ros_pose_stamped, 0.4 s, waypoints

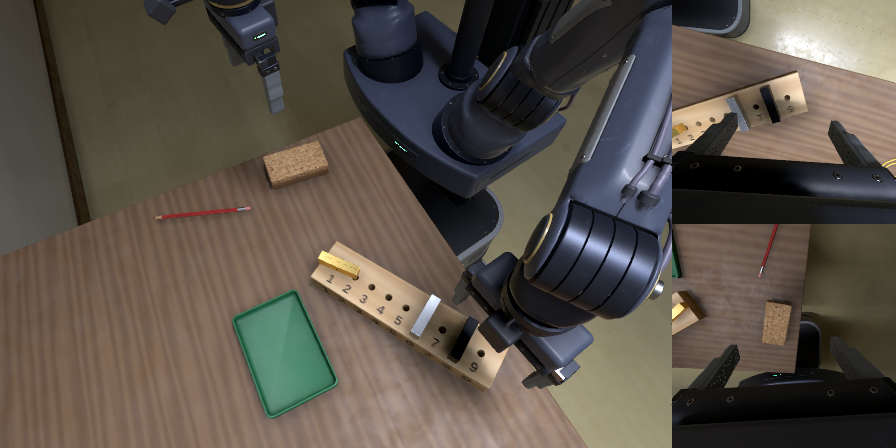R 445 10 218, 0 0 -100, 0 -100 0, 110. L 387 475 134, 0 0 -100, 0 100 0, 110. Camera 605 481 646, -25 -42 -87, -83 56 -3
right_pose: {position: {x: 0.4453, y: 0.0099, z: 0.2176}, orientation: {x: 1.000, y: 0.000, z: -0.001, w: 0.000}}
right_gripper: {position: 0.1100}
left_pose: {position: {x: 0.3874, y: 0.4751, z: 0.1336}, orientation: {x: 0.000, y: -1.000, z: 0.000, w: 0.000}}
left_gripper: {position: 0.1100}

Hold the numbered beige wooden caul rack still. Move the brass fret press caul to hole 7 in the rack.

right_pose: {position: {x: 0.4455, y: 0.0236, z: 0.2102}, orientation: {x: 1.000, y: 0.013, z: 0.021, w: -0.004}}
right_gripper: {position: 0.1050}
left_pose: {position: {x: 0.3871, y: 0.4762, z: 0.1296}, orientation: {x: -0.035, y: -0.999, z: 0.005, w: -0.008}}
left_gripper: {position: 0.1070}
